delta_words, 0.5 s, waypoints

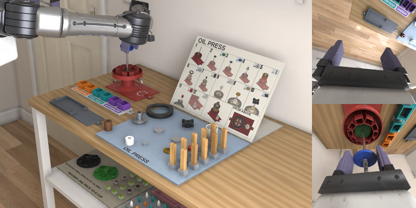R -109 644 1882, -23 96 13, -54 -1 -84, 57. L -421 449 1751, 0 100 0, 83 0 -56, 94. Base. Camera 837, 0 44 90, 100 -1 0

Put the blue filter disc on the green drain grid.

R down 50 tipaway 4 tipleft 5 close 2 L right 0 B500500500
